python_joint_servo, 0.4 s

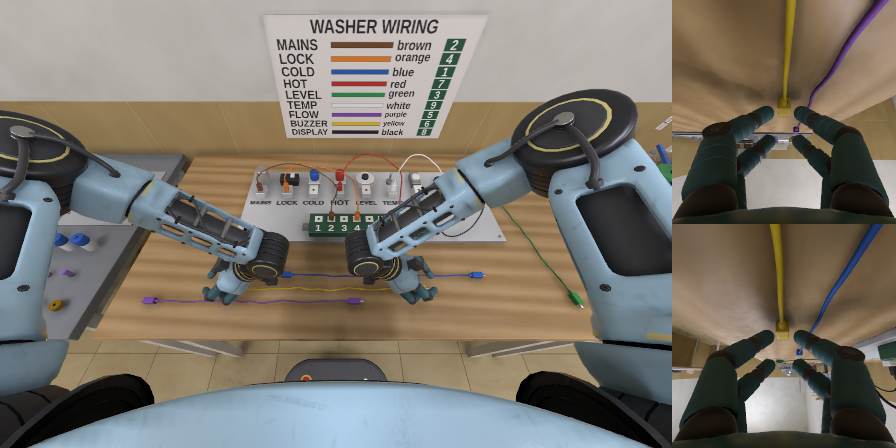R joints 104 10 -136 115 93 -92 99, 323 -213 35, -2 -74 -68, 100 -2 0, 19, tips 19 -18 131, 19 18 131, -19 18 131, -19 -18 131. L joints 103 28 -139 124 79 -95 95, 325 285 34, 1 73 -68, -100 1 0, 20, tips 19 18 131, 19 -18 131, -19 -18 131, -19 18 131. Torso joints 669. Base. Camera 127 1 559, 58 0 -81, -1 -100 0
right.servo_j([1.811, 0.182, -2.376, 2.014, 1.628, -1.599, 1.729])
right.gripper.move(0.019)
right.move_thumb(0.019, -0.018, 0.131)
right.move_index(0.019, 0.018, 0.131)
right.move_middle(-0.019, 0.018, 0.131)
right.move_ring(-0.019, -0.018, 0.131)
left.servo_j([1.802, 0.480, -2.426, 2.156, 1.380, -1.662, 1.657])
left.gripper.move(0.020)
left.move_thumb(0.019, 0.018, 0.131)
left.move_index(0.019, -0.018, 0.131)
left.move_middle(-0.019, -0.018, 0.131)
left.move_ring(-0.019, 0.018, 0.131)
torso.move(0.669)
base.move(0.000, 0.000, 0.000)

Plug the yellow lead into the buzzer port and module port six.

right.servo_j([1.776, 0.193, -2.370, 2.002, 1.597, -1.608, 1.735])
right.gripper.move(0.020)
right.move_index(0.019, 0.018, 0.132)
right.move_ring(-0.019, -0.018, 0.132)
left.servo_j([1.780, 0.473, -2.432, 2.139, 1.367, -1.652, 1.661])
left.move_index(0.019, -0.018, 0.130)
torso.move(0.671)
